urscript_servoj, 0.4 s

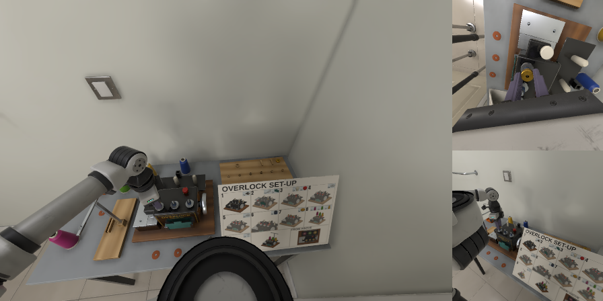R joints -108 99 93 132 85 82 35, 508 240 189, 0 0 -100, 86 52 0, 24. Torso joints 663. Base. Camera 250 -1 716, 69 -1 -72, -1 -100 0
servoj([-1.8771, 1.7274, 1.6161, 2.2979, 1.4855, 1.4340, 0.6141])
rq_move(200)
set_torso([0.663])
set_base([0.000, 0.000, 0.0000])

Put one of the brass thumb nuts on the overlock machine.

servoj([-1.8843, 1.6933, 1.6045, 2.3025, 1.5036, 1.4629, 1.5250])
rq_move(255)
